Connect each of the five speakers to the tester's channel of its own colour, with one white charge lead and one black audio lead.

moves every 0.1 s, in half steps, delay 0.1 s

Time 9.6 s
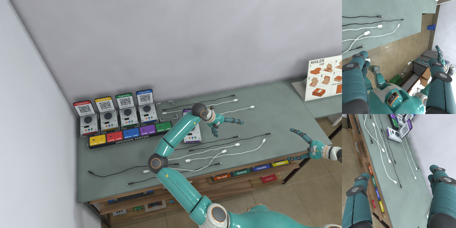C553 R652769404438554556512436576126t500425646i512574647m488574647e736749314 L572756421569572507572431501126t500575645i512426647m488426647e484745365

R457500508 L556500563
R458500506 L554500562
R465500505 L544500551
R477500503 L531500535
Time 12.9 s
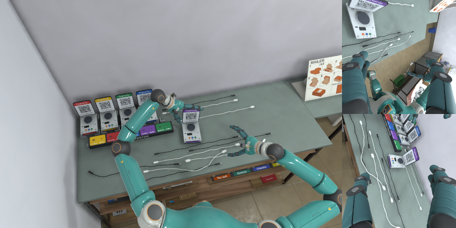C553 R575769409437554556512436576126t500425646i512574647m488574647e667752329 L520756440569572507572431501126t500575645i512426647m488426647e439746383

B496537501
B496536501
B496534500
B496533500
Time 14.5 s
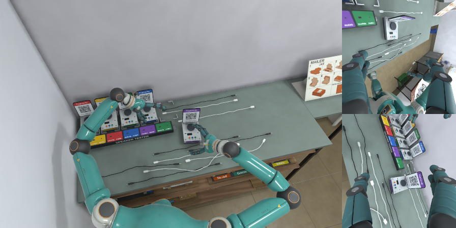C553 R529769411437554556512436576126t500425646i512574647m488574647e621752331 L474756442569572508572431502126t500575645i512426647m488426647e392746385

hold
hold
hold
hold
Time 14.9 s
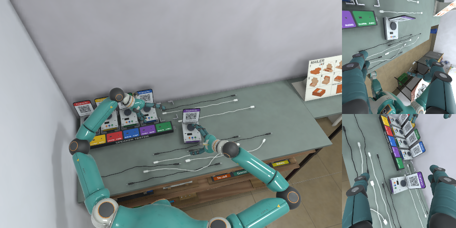C553 R529769411437554556512436576126t500425646i512574647m488574647e620752331 L474756442569572508572431502126t500575645i512426647m488426647e392746385

hold
hold
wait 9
E496499
E477494
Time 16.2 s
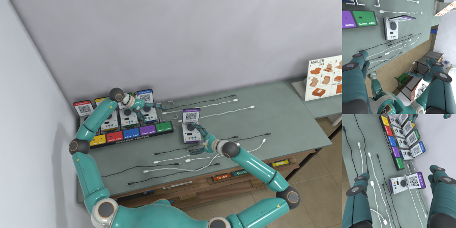C553 R528769411437554556512436576126t500425646i512574647m488574647e620752331 L474756442569572508572431502126t500575645i512426647m488426647e392746385

E446485
E412476
E387469
E378467
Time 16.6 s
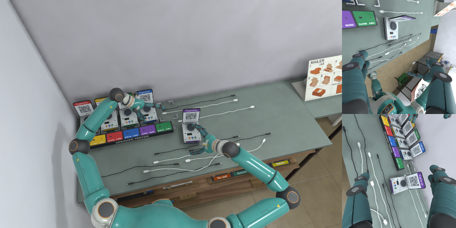C553 R528769411437554556512436576126t500425646i512574647m488574647e620752331 L473756442569572508572431502126t500575645i512426647m488426647e392746385

E386469
E411476
E447486
hold
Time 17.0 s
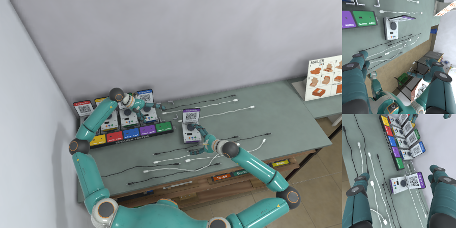C553 R528769411437554556512436576126t500425646i512574647m488574647e620752331 L474756442569572508572431502126t500575645i512426647m488426647e392746385

hold
hold
hold
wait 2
R500500500474522523500t500505500i500495500m500495500 L498500501t500495500i500505500m500505500
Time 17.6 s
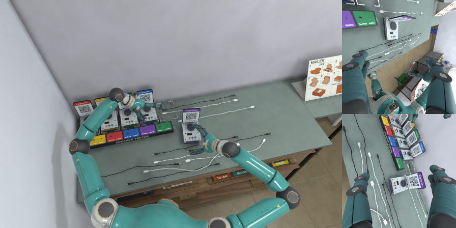C553 R528769411437554556512436576126t500425646i512574647m488574647e620752331 L473756442569572508572431502126t500575645i512426647m488426647e392746385

R500500500451544544500t500512500i500488500m500488500 L496500500t500488500i500512500m500512500
R500500500440552551500 L494500500t500488500i500512500m500512500
R500500500440552551500t500510499i500489499m500489499 L492500501t500490500i500511500m500511500
R500500500441554552500t500507500i500489500m500489500 L492500501t500493500i500511500m500511500
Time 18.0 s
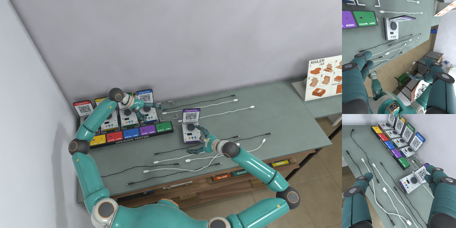C553 R528769411437554555551475582109t500436646i512562647m488562647e620751331 L473756442569572508572431501109t500564646i512438647m488438647e391746384

R500500500441554552500t500506500i500489500m500489500e502492495 L492500501t500494500i500511500m500511500
R500500500441552552500t500506500i500488500m500488500 L493500498t500494500i500511500m500511500
R500500500439552553500t500506500i500489499m500489499 L491500499t500494500i500511500m500511500
R500500500439552553500t500507499i500489494m500488494 L492502501t500493500i500511500m500511500
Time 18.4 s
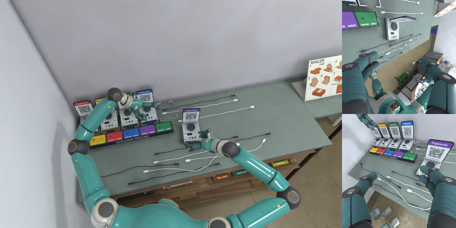C553 R528769411437554556576527559091t500443646i512551647m488551647e620750330 L471756442569572508572431501091t500557646i512448647m488448647e390746384

R500500500441554552500t500508500i500488489m500488489 L492500501t500492500i500511500m500511500
R500500500440554551500t500509499i500487485m500487485e501492497 L494500500t500492500i500512500m500512500
R500500500440552551500t500509496i500489489m500489489 L492500501t500491500i500512500m500512500
R500500500441552552500t500509493i500495494m500495494 L492500501t500491500i500512500m500512500
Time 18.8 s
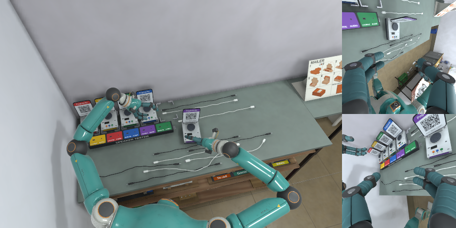C553 R528769411437554556568573505067t500451645i512535637m488535637e620750330 L469756442569572508572431502070t500549646i512461647m488461647e390747384

R496502500446550548500t500509489i500497498m500497498 L492500501t500491500i500512500m500512500
R479518495465530531500t500512487i500497499m500497499 L491500499t500490500i500513500m500513500
R458534490486510509500t500511490e488506526 L491500499t500488500i500512500m500512500
R440548489485506495500t500507498 L492500501t500488500i500506500m500506500
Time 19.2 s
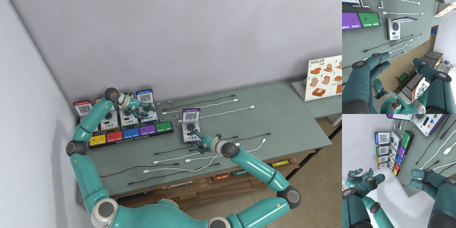C553 R527770411437554556535584458048t500464635i512529631m488529631e620750331 L467756442569572508572431501046t500538646i512475647m488475647e389747383

R429552488477510490500t500505503i500492498m500492498 L492500501t500487499i500505499m500505499
R427558487469512486500t500497501i500499500m500499500 L492502501t500487499
R427558487468514484500t500499497m500501500 L492500501t500492498i500508498m500508498
R427558487470514483500t500501497 L494500500t500497500i500501500m500501500
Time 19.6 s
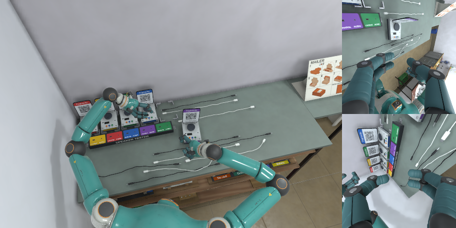C553 R512782408444567549536573442035t500471633i512524630m488524630e611752346 L466756443569572508572431502024t500524646i512482646m488482646e388747382

R427558487470516483500e413500580 L492500501t500495498i500504499m500504499
R426560485470516483500e406500574 L492500501t500485494i500510496m500510496
R426560485472516483500e399504566 L492500501t500498500i500501500m500501500
R429560486471518481500 L491500499t500502502i500496501m500496501
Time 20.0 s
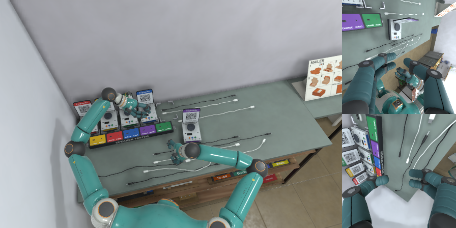C553 R496796405458583537537553423038t500472630i512526630m488527630e592753364 L464756443569572508572431501011t500516643i512487645m488487645e387747382

R429560488473518480500 L491498499t500507504i500492503m500492503
R429564486473518480500 L492502501
R429562486475518479500 L492500501
R429564488475518479500 L492500501
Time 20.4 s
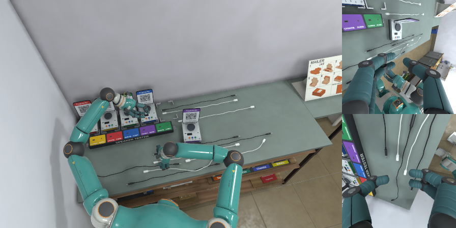C553 R480810402475594522531529410038t500472630i512526630m488527630e568756375 L462756443569572508572431501016t500517645i512484646m488484646e386747382

R431566488477518479500 L492500501
R434568489479520478500 L494500500
R436568490480518480500 L493500498
R452560492487512488500 L494500500
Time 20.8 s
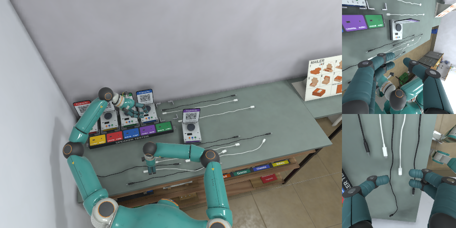C553 R464827399496600504519505402038t500472630i512526630m488527630e535764377 L460756443569572508572431501017t500518646i512483647m488483647e385747381

R470548494496506495500 L496500500
R489528498
L500500500
hold
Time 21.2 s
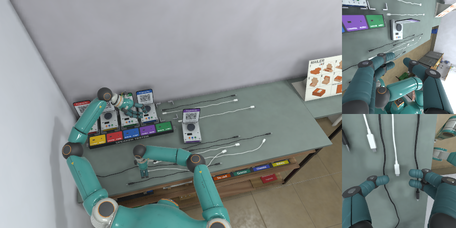C553 R458836397500600500515500401038t500472630i512526630m488527630e529767375 L459756443569572508572431501017t500518646i512483647m488483647e385747381

hold
R491526504500496500500t500505499i500496500m500496500
R486550508499494498500t500506499i500495500
R491548504t500506500m500496501
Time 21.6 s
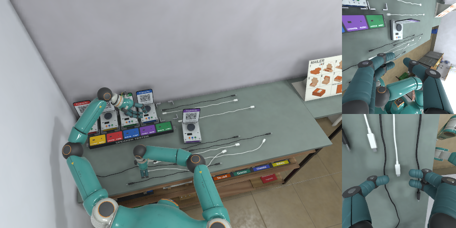C553 R458838398500600500516500401037t500473630i512526630m488527630e528768375 L459756443569572508572431501017t500518646i512483647m488483647e385747381

R496532501t500503500i500496500m500496500
R500522500t500502499i500497499m500497499
R500516500t500499500i500499500m500497500
Rt500502499i500496499m500496499
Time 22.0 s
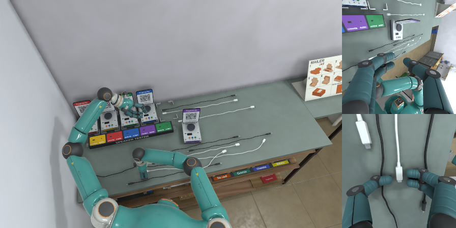C553 R456846398501600500518500402025t500478629i512520630m488522629e524773373 L459756443569572508572431501017t500518646i512483647m488483647e385747381

Rt500507497i500493498m500493498
Rt500511495i500490496m500490497
R502508499500500500500t500508497i500493498m500493498
Rt500503500i500497500m500496500
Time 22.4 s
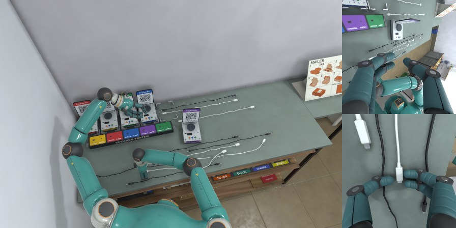C553 R456846399500600500518500402015t500483626i512515628m488516627e524773373 L459757443569572508572431502017t500518646i512483647m488483647e385747381

Rt500491506i500509505m500508505
Rt500489506i500511505m500511506
Rt500488506i500513505m500513506
Rt500490505i500511504m500511505
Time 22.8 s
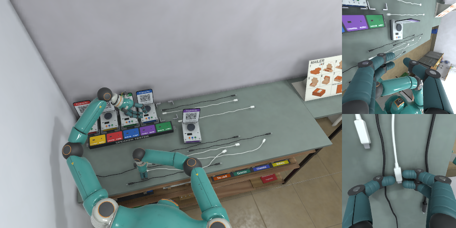C553 R456846398500600500518500402016t500482627i512516629m488515628e525773374 L459756443569572508572431501017t500518646i512483647m488483647e385747381

Ri500509503m500510504
Rt500504503i500500502m500500503
R502510499t500506501i500496501m500497501
Rm500496500
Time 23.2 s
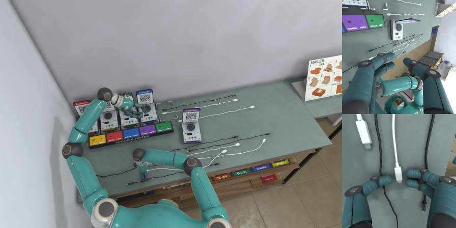C553 R456846399500600500518500402027t500478629i512522630m488521630e525773374 L459756443569572508572431501017t500518646i512483647m488483647e385747381

Ri500495500m500495500
Rt500502500i500495500m500495500
Ri500495500m500495500
Rt500497500i500495500
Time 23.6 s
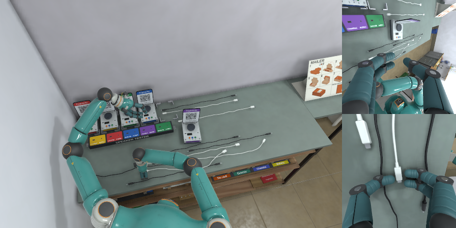C553 R456846399500600500518500402017t500483629i512518630m488516630e525773374 L459756443569572508572431501017t500518646i512483647m488483647e385747381

Ri500496501m500496501
Ri500496501m500496501
Ri500496501m500496501
Ri500496501m500496501
